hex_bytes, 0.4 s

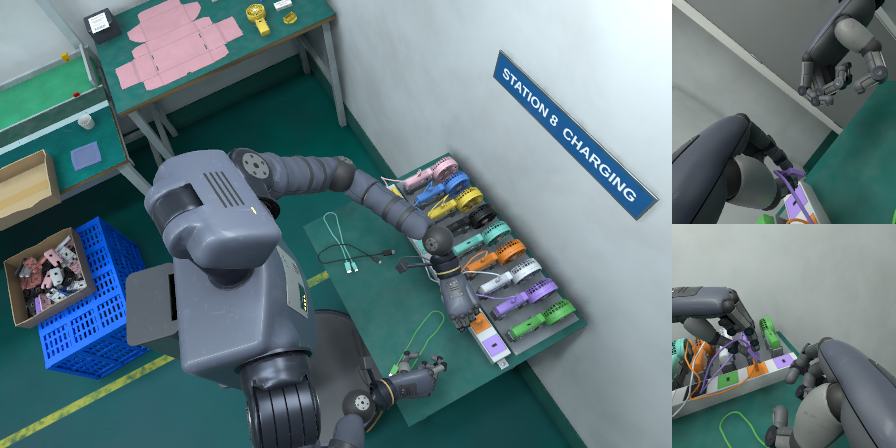R 72 1111 193, 33 64 70, 95 -24 -22, 15, tips 17 26 106, 17 68 108, 6 43 74, -10 41 66, -21 39 60. L 162 1094 260, 26 90 -35, -12 39 91, 0, tips 15 -39 124, 16 -57 125, 7 -45 63, -10 -43 56, -22 -42 51. Base. Camera 1224, -12 88 45, 99 14 0

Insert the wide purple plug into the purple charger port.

800800800800800800D8480080080080080080080080080080080080080080080062D6DC9384FB7E7649FFC800800800800800800800800800800800800800800800800800800
